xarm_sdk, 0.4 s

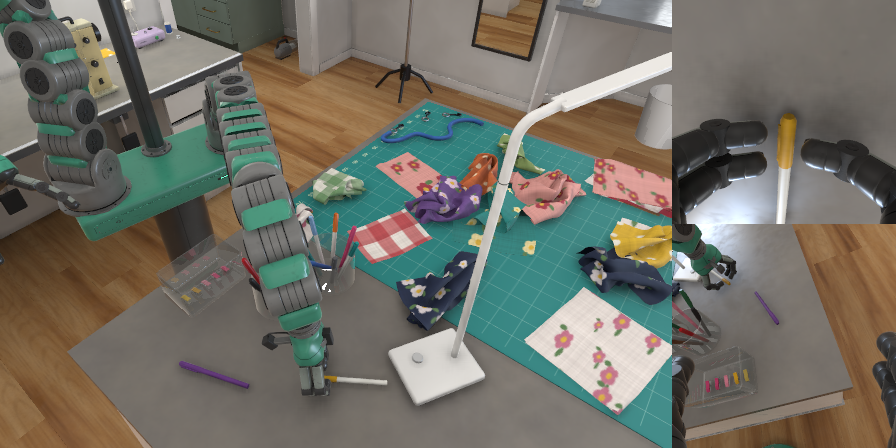R 444 -359 283, 72 22 -66, 5 -96 -27, 126, tips 0 -75 146, 12 74 147, -12 74 147. L 850 -51 12, 19 8 -98, -73 68 -9, 21, tips 0 19 129, 12 -18 131, -12 -18 131. Camera 1234 -306 827, -59 45 -67, 62 79 -1
right.set_servo_cartesian([444.2, -358.6, 282.9, -158.0, -44.7, -12.7])
right.set_gripper_position(850)
right.move_thumb(0.0, -74.9, 145.6)
right.move_index(11.5, 73.6, 146.7)
right.move_middle(-11.5, 73.6, 146.7)
left.set_servo_cartesian([849.6, -50.7, 12.1, -175.0, 10.9, -132.1])
left.set_gripper_position(141)
left.move_thumb(0.0, 19.5, 129.3)
left.move_index(11.5, -18.5, 130.9)
left.move_middle(-11.5, -18.5, 130.9)

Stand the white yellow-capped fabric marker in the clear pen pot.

right.set_servo_cartesian([444.1, -358.7, 282.8, -158.0, -44.7, -12.7])
left.set_servo_cartesian([849.7, -50.6, 3.1, -175.0, 10.9, -132.1])
left.move_thumb(0.0, 19.4, 129.3)
left.move_index(11.5, -18.6, 130.5)
left.move_middle(-11.5, -18.6, 130.5)
